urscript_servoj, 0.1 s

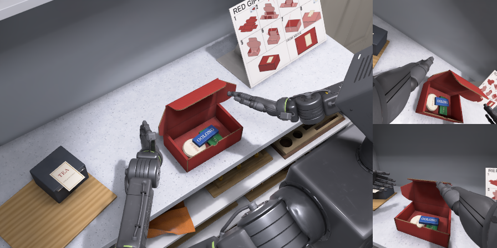R joints 52 60 -89 128 -10 -38 125, 453 -82 1026, 21 67 -72, 97 -6 22, 25, tips 46 87 62, 22 120 81, 3 128 86, -15 122 81, -33 101 74. L joints 22 54 -39 113 57 -31 97, 517 133 1057, 15 -94 -30, -88 -26 40, 25, tips 46 -87 63, 23 -120 81, 4 -129 85, -15 -122 81, -33 -103 72. Torso joints 856. Base. Camera -91 512 2021, 50 -36 -79, -58 -81 1
servoj([0.9076, 1.0434, -1.5586, 2.2254, -0.1733, -0.6666, 2.1807]) # right
rq_move(177) # right
set_thumb([0.046, 0.087, 0.062]) # right
set_index([0.022, 0.120, 0.081]) # right
set_middle([0.003, 0.128, 0.086]) # right
set_ring([-0.015, 0.122, 0.081]) # right
set_little([-0.033, 0.101, 0.074]) # right
servoj([0.3831, 0.9508, -0.6861, 1.9762, 1.0035, -0.5419, 1.6855]) # left
rq_move(176) # left
set_thumb([0.046, -0.087, 0.063]) # left
set_index([0.023, -0.120, 0.081]) # left
set_middle([0.004, -0.129, 0.085]) # left
set_ring([-0.015, -0.122, 0.081]) # left
set_little([-0.033, -0.103, 0.072]) # left
set_torso([0.856])
set_base([0.000, 0.000, 0.0000])

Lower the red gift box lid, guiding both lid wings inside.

servoj([0.9139, 1.1149, -1.4950, 2.1619, 0.0106, -0.4970, 2.3373]) # right
set_middle([0.003, 0.129, 0.085]) # right
set_ring([-0.015, 0.121, 0.081]) # right
set_little([-0.034, 0.102, 0.072]) # right
servoj([0.3826, 0.9509, -0.6858, 1.9767, 1.0025, -0.5421, 1.6863]) # left
rq_move(175) # left
set_thumb([0.046, -0.087, 0.062]) # left
set_index([0.023, -0.121, 0.081]) # left
set_little([-0.034, -0.103, 0.072]) # left
set_base([0.000, 0.000, -0.0003])
